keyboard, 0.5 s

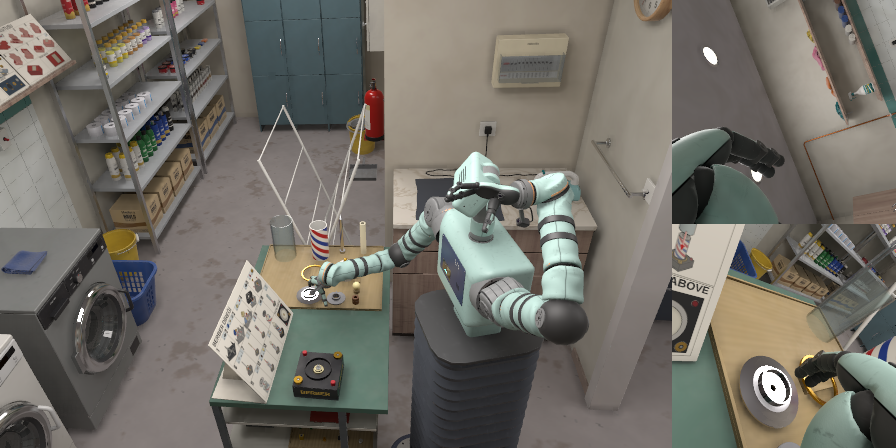R -144 1371 1498, 0 100 1, -48 -1 88, 81, tips 13 -23 96, 17 102 95, 3 104 95. L 241 629 924, -71 21 -67, 68 44 -58, 81, tips 13 10 103, 18 -89 104, 3 -90 105. Base. Camera 2340, -3 57 82, 100 6 0

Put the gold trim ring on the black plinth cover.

R> a18 f5 w116 i1 q15 L> w1
